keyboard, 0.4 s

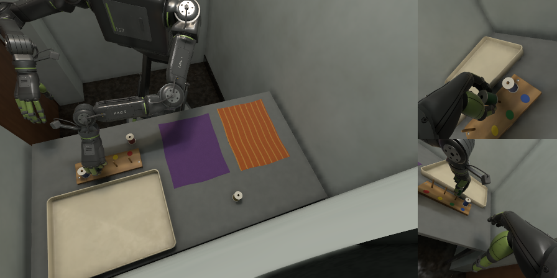R -555 749 482, 2 99 -15, 11 -15 -98, 96, tips 15 -12 123, 21 106 124, 4 106 125, -13 107 122, -28 104 102. L -360 845 294, 1 100 1, -7 -1 100, 26, tips 17 -26 125, 24 -68 125, 6 -66 126, -11 -43 57, -22 -42 51. Base. Camera 1703, 8 89 45, 100 -9 0

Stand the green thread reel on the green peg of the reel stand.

L> f27 w1 x15 thumb -1 -1 0 index 0 0 -1
